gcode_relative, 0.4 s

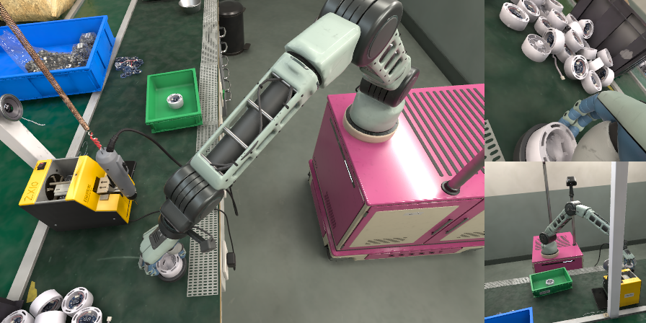R 925 444 37, 0 0 -100, 91 42 0, 46, tips 13 9 104, 20 68 105, 5 67 106, -8 37 47, -18 35 43. Camera 746 637 638, 0 -60 -80, -100 6 -4

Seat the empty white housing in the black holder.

G91 G1 X0.9 Y-1.3 Z0.1 A0.0 B0.0 C0.0 S31.5
